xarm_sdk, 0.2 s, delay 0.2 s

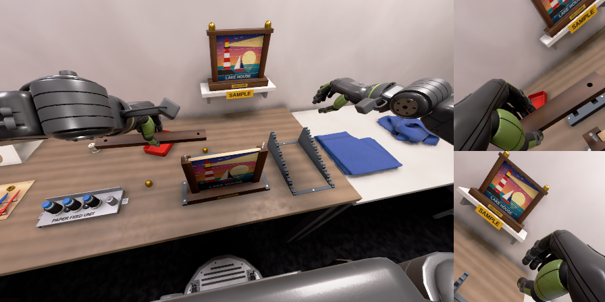R 508 -398 276, 49 10 -87, 85 17 50, 20, tips 15 29 125, 21 65 126, 4 65 126, -12 65 122, -28 66 109. L 431 126 279, 20 0 -98, -98 1 -20, 27, tips 15 -23 125, 20 -65 126, 4 -65 125, -13 -64 122, -27 -62 109. Base. Camera 100 -13 554, 66 -10 -74, -15 -99 0
right.set_servo_cartesian([508.1, -398.1, 276.3, 150.1, -0.3, 101.4])
right.set_gripper_position(179)
right.move_thumb(14.8, 29.5, 124.5)
right.move_index(21.4, 64.7, 126.0)
right.move_middle(4.3, 64.7, 125.6)
right.move_ring(-12.3, 64.9, 121.6)
right.move_little(-27.8, 66.2, 108.7)
left.set_servo_cartesian([431.1, 126.4, 279.1, -168.2, 0.1, -90.6])
left.set_gripper_position(238)
left.move_thumb(15.4, -23.3, 124.6)
left.move_index(20.4, -65.1, 125.9)
left.move_middle(3.9, -65.2, 125.3)
left.move_ring(-12.5, -64.1, 121.9)
left.move_little(-27.1, -61.6, 109.0)
base.move(0.0, 0.0, 0.0)

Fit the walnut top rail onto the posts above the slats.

right.set_servo_cartesian([507.8, -398.6, 276.1, 150.1, -0.3, 101.4])
right.set_gripper_position(178)
right.move_thumb(15.1, 29.2, 124.5)
right.move_index(21.4, 64.9, 126.0)
right.move_middle(4.4, 64.5, 125.7)
right.move_ring(-12.3, 65.0, 121.6)
right.move_little(-27.8, 66.3, 108.6)
left.set_servo_cartesian([412.7, 29.3, 284.3, -176.3, 0.0, -90.5])
left.set_gripper_position(108)
left.move_thumb(14.9, -44.2, 119.3)
left.move_index(20.8, -53.0, 122.6)
left.move_middle(4.3, -60.4, 123.2)
left.move_ring(-12.4, -59.2, 120.0)
left.move_little(-27.0, -61.6, 109.0)
base.move(0.1, 0.0, 0.0)
